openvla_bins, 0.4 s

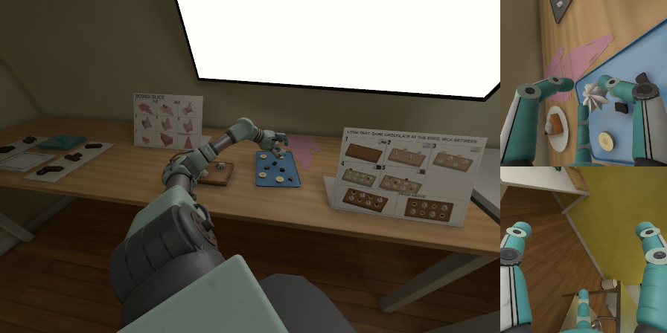R 457 244 -251, 95 17 25, 21 23 -95, 142, tips 0 -82 147, 71 41 147, -71 41 147. L 154 -86 792, 76 26 59, 6 88 -47, 42, tips 0 31 146, 20 -12 144, -28 -17 147. Base. Head 56 37. Camera 513, 0 -79 -61

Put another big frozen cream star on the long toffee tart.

128 128 128 128 128 128 255 128 128 128 128 128 128 128 128 128 80 124 129 128 136 131 50 128 128 128 128 128 128 128 128 128 128 128 128 128 128
